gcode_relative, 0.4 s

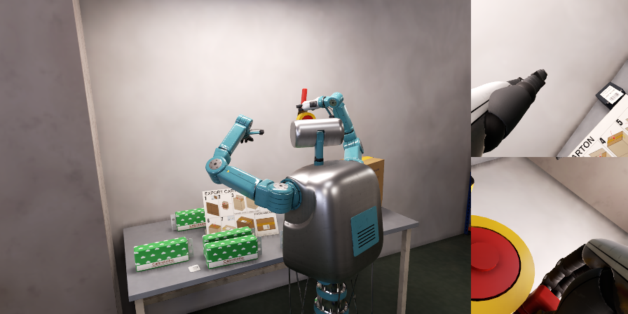R 496 -411 1482, 87 -47 -15, 47 88 0, 17, tips 15 30 125, 22 62 126, 6 61 125. L 528 9 1282, 17 -12 -98, -80 56 -21, 30, tips 56 -104 74, 27 -144 96, 4 -153 102. Base. Camera -724 1055 1607, 77 -60 -21, -62 -78 -5

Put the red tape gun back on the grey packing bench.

T1 G91 G1 X0.0 Y-0.2 Z0.4 A0.0 B0.0 C0.5 S1.5
T2 G91 G1 X0.0 Y0.0 Z0.0 A0.0 B0.0 C0.0 S29.7
M100 (base) 5.9 12.4 -0.1
